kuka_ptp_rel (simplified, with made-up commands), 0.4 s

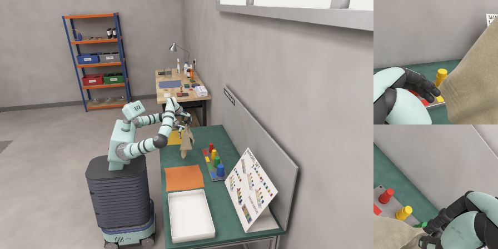R joints 124 58 -52 90 130 -134 107, 561 -129 337, 0 0 -100, 100 0 0, 0, tips 15 30 104, 19 42 105, 4 42 105. L joints 85 52 -44 118 77 -75 122, 551 -17 170, 0 -75 -66, -100 0 0, 52, tips 13 -7 104, 18 -71 105, 4 -72 105. Torso joints 123. Base. Camera 411 -1700 1131, 8 89 -45, 99 -12 -4

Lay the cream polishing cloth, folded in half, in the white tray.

L: PTP_REL {A1 0.02, A2 0.37, A3 0.20, A4 0.11, A5 0.40, A6 0.03, A7 -0.17}
L: GRIP(52.4)
